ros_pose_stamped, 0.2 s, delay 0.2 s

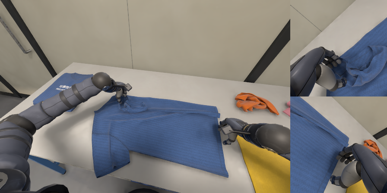R 441 -270 869, 0 0 -100, 100 1 0, 47, tips 15 16 124, 21 78 125, 4 78 125, -12 79 121, -28 81 110. L 559 242 878, 0 0 -100, -100 3 0, 42, tips 15 -19 124, 21 -75 125, 4 -75 125, -12 -76 121, -28 -78 109. Base. Head 12 45. Camera 130 17 1357, 69 15 -71, 21 -98 0
right_pose: {position: {x: 0.4407, y: -0.2700, z: 0.8695}, orientation: {x: 0.704, y: 0.710, z: -0.001, w: 0.000}}
right_gripper: {position: 0.0473}
right_thumb: {thumb_x: 0.0145, thumb_y: 0.0159, thumb_z: 0.1243}
right_index: {index_x: 0.0212, index_y: 0.0782, index_z: 0.1255}
right_middle: {middle_x: 0.0039, middle_y: 0.0782, middle_z: 0.1253}
right_ring: {ring_x: -0.0124, ring_y: 0.0787, ring_z: 0.1215}
right_little: {little_x: -0.0279, little_y: 0.0808, little_z: 0.1095}
left_pose: {position: {x: 0.5593, y: 0.2423, z: 0.8778}, orientation: {x: 0.697, y: -0.717, z: 0.001, w: 0.001}}
left_gripper: {position: 0.0418}
left_thumb: {thumb_x: 0.0151, thumb_y: -0.0186, thumb_z: 0.1242}
left_index: {index_x: 0.0210, index_y: -0.0754, index_z: 0.1251}
left_middle: {middle_x: 0.0044, middle_y: -0.0753, middle_z: 0.1251}
left_ring: {ring_x: -0.0123, ring_y: -0.0757, ring_z: 0.1213}
left_little: {little_x: -0.0276, little_y: -0.0781, little_z: 0.1091}
base: {forward: 0.0000, left: 0.0000, turn_left: 0.000}
head: {pan: 0.210, tilt: 0.784}

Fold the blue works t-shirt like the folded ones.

right_pose: {position: {x: 0.4407, y: -0.2699, z: 0.8694}, orientation: {x: 0.704, y: 0.710, z: -0.001, w: 0.000}}
right_gripper: {position: 0.0474}
right_thumb: {thumb_x: 0.0147, thumb_y: 0.0157, thumb_z: 0.1243}
right_index: {index_x: 0.0212, index_y: 0.0784, index_z: 0.1255}
right_middle: {middle_x: 0.0039, middle_y: 0.0783, middle_z: 0.1253}
right_ring: {ring_x: -0.0124, ring_y: 0.0789, ring_z: 0.1215}
right_little: {little_x: -0.0278, little_y: 0.0810, little_z: 0.1095}
left_pose: {position: {x: 0.5819, y: 0.2191, z: 0.8633}, orientation: {x: 0.708, y: -0.706, z: 0.000, w: 0.001}}
left_gripper: {position: 0.0406}
left_thumb: {thumb_x: 0.0151, thumb_y: -0.0187, thumb_z: 0.1242}
left_index: {index_x: 0.0210, index_y: -0.0751, index_z: 0.1251}
left_middle: {middle_x: 0.0044, middle_y: -0.0750, middle_z: 0.1251}
left_ring: {ring_x: -0.0124, ring_y: -0.0757, ring_z: 0.1211}
left_little: {little_x: -0.0275, little_y: -0.0779, little_z: 0.1091}
base: {forward: 0.0001, left: 0.0000, turn_left: 0.000}
